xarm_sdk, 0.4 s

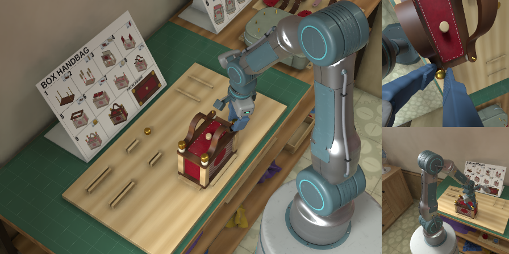R 408 -87 163, 14 -8 -99, 87 -47 16, 21. Camera -260 774 1404, 45 -46 -76, -71 -70 0
arm.set_servo_cartesian([407.7, -87.2, 162.7, 170.6, -0.1, 61.8])
arm.set_gripper_position(196)

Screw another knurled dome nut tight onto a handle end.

arm.set_servo_cartesian([407.6, -86.5, 162.6, 170.7, -0.1, 61.5])
arm.set_gripper_position(338)
